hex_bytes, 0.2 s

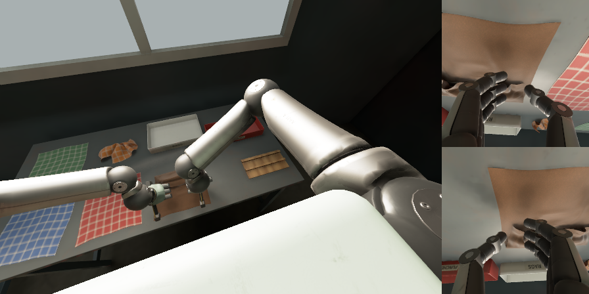R -101 669 271, -12 93 34, -95 -1 -31, 30, tips 0 -25 145, 23 23 146, 0 23 147, -23 23 147. L -276 672 221, -11 93 35, -95 1 -31, 30, tips 0 25 145, 23 -23 147, 0 -23 147, -23 -22 147. Base. Head -18 54. Camera 1545, 0 81 59, 100 0 0

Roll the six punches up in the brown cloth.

87480276C7FF92E803C2880080080080080080080080080080080080087F8087747F592A806C33800800800800800800800800800800800800800800800800800
